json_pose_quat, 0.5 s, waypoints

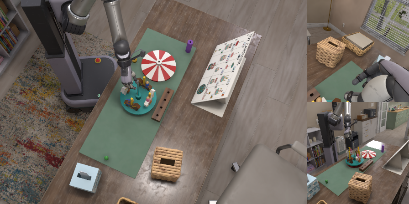R 334 -449 310, 41 -13 -90, -32 -95 -1, 8, tips 13 24 105, 13 53 106, 5 36 62, -8 34 55. Base. Camera 318 -1050 1671, 6 35 -93, 100 -9 4
{"arm": {"position": [0.334, -0.449, 0.310], "rotation": [0.032, 0.963, -0.160, 0.216], "gripper": 0.008, "thumb": [0.013, 0.024, 0.105], "index": [0.013, 0.053, 0.106], "middle": [0.005, 0.036, 0.062], "ring": [-0.008, 0.034, 0.055]}, "base": [0.000, 0.000, 0.000]}

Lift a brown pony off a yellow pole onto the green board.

{"arm": {"position": [0.325, -0.500, 0.270], "rotation": [0.001, 0.977, -0.213, 0.014], "gripper": 0.024, "thumb": [0.012, 0.014, 0.105], "index": [0.012, 0.064, 0.106], "ring": [-0.009, 0.034, 0.055]}}
